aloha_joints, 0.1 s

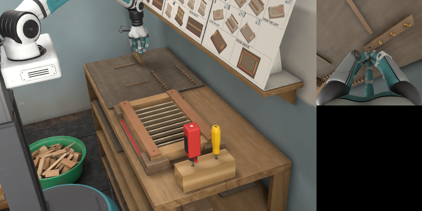R joints -37 68 57 0 54 36, 620 417 94, 1 0 -100, 100 1 1, 0, tips 0 -7 145, 7 -2 146, 4 6 145, -5 7 145, -8 -2 146. Torso joints 752. Base. Camera 105 -1463 882, 26 83 -50, 94 -34 -8
[-0.640, 1.194, 1.000, -0.002, 0.939, 0.635, 0.00, 0.000, -0.007, 0.145, 0.007, -0.002, 0.146, 0.004, 0.006, 0.145, -0.005, 0.007, 0.145, -0.008, -0.002, 0.146, 0.752, 0.000, 0.000, 0.000]

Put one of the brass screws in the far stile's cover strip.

[-0.588, 1.066, 1.172, -0.001, 0.901, 0.584, 0.00, 0.000, -0.001, 0.142, -0.004, 0.002, 0.139, -0.002, -0.003, 0.139, 0.002, -0.002, 0.139, 0.003, 0.001, 0.139, 0.752, 0.000, 0.000, 0.000]
